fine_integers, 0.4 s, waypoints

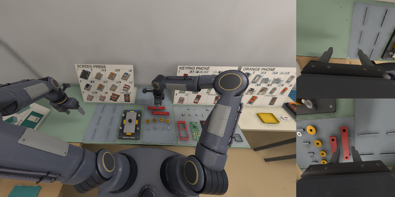R 470 -45 57, 0 0 -100, 100 3 0, 36. L 336 455 141, -1 0 -100, 0 -100 0, 82. Base. Camera 48 3 665, 62 2 -79, 3 -100 0
46964,-4530,5700,-21840,-22556,62,3599,33626,45515,14135,31405,-8,-88,8231,0,0,0

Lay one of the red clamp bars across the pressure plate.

46930,-4558,2153,-21985,-22466,67,3599,33617,45516,14145,31399,-1,-88,8231,0,0,2
